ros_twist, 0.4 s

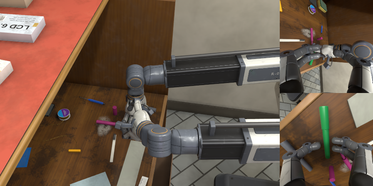R 672 -26 7, -1 1 -100, 51 86 0, 26, tips 0 -22 129, 12 21 130, -12 21 130. L 679 83 176, 53 -72 -45, -11 -58 80, 30, tips 0 24 130, 12 -22 130, -12 -23 131. Camera 503 770 949, 14 -71 -69, -98 -19 0

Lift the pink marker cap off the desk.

right_twist: {linear: {x: -0.057, y: -0.062, z: 0.093}, angular: {x: -0.01, y: -0.06, z: 0.15}}
right_gripper: {position: 0.026}
right_thumb: {thumb_x: 0.000, thumb_y: 0.000, thumb_z: 0.000}
right_index: {index_x: 0.000, index_y: 0.000, index_z: 0.000}
right_middle: {middle_x: 0.000, middle_y: 0.000, middle_z: 0.000}
left_twist: {linear: {x: 0.039, y: -0.074, z: -0.066}, angular: {x: 0.52, y: 0.00, z: -0.25}}
left_gripper: {position: 0.030}
left_thumb: {thumb_x: 0.000, thumb_y: 0.000, thumb_z: 0.000}
left_index: {index_x: 0.000, index_y: 0.000, index_z: 0.000}
left_middle: {middle_x: 0.000, middle_y: 0.000, middle_z: 0.000}
